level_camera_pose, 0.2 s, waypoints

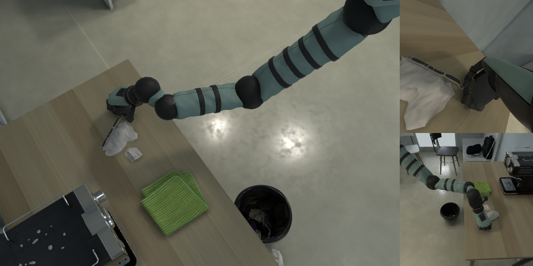R -264 1162 606, -2 100 -5, -89 0 46, 0, tips 15 38 108, 21 50 110, 5 44 65, -12 41 58, -27 39 53. Base. Camera 1900, 0 91 42, 100 0 0
R434791401498600495411500546000t500500500i500500500m500500500r500500500l500500500 B500500500

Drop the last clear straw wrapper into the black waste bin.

R434790401496600495411498545000t501505498i500495497m500501500l500501499
